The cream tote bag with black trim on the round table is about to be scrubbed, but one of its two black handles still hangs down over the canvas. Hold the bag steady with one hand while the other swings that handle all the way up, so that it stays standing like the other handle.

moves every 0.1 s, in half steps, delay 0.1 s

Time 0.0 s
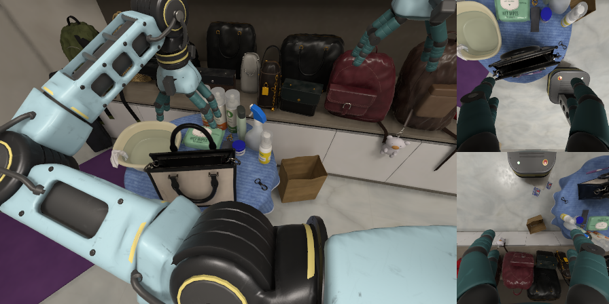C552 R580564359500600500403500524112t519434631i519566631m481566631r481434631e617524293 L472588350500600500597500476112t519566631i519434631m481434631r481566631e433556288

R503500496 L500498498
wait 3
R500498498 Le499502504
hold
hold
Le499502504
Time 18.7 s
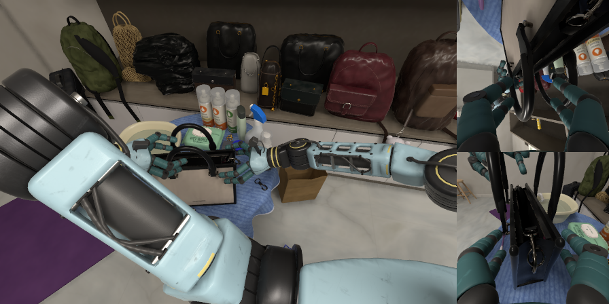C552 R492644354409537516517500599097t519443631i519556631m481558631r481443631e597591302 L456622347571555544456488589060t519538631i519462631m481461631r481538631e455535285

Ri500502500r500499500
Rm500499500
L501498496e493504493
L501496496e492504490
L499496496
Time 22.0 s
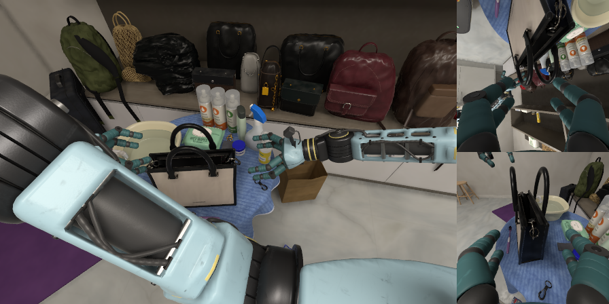C552 R514632350409537516517500599100t519442631i519558631m481558631r481442631e622578303 L440605336571555543456488589060t519538631i519462631m481461631r481538631e455532279

hold
hold
hold
hold
hold
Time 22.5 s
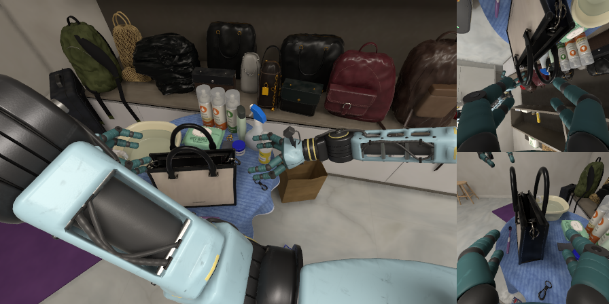C552 R514632350409537516517500599100t519442631i519558631m481558631r481442631e622578303 L440605336571555544456488589060t519538631i519462631m481461631r481538631e455532279

done
